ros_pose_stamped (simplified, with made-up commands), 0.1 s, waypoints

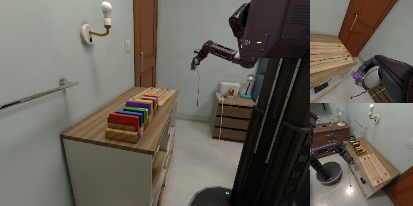R 96 -617 1044, 16 -8 -98, 4 -100 8, 11, tips 12 29 104, 20 51 106, 5 52 105, -8 36 47, -18 35 43. Base. Camera 567 573 1214, -14 -93 -34, -99 14 3
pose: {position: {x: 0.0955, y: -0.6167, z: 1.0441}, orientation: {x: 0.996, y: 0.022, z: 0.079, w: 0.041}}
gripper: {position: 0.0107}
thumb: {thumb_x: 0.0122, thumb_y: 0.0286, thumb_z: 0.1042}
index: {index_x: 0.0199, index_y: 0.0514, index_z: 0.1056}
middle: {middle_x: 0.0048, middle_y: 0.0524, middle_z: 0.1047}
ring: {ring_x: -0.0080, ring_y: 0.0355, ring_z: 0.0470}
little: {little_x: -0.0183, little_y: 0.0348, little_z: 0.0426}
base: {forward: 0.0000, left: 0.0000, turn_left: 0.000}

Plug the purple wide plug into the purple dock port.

pose: {position: {x: 0.1001, y: -0.6035, z: 1.0113}, orientation: {x: 0.995, y: 0.033, z: 0.078, w: 0.044}}
gripper: {position: 0.0000}
thumb: {thumb_x: 0.0145, thumb_y: 0.0479, thumb_z: 0.0972}
index: {index_x: 0.0181, index_y: 0.0403, index_z: 0.1016}
middle: {middle_x: 0.0045, middle_y: 0.0435, middle_z: 0.1008}
ring: {ring_x: -0.0081, ring_y: 0.0356, ring_z: 0.0468}
little: {little_x: -0.0177, little_y: 0.0341, little_z: 0.0433}
base: {forward: 0.0001, left: -0.0001, turn_left: 0.000}
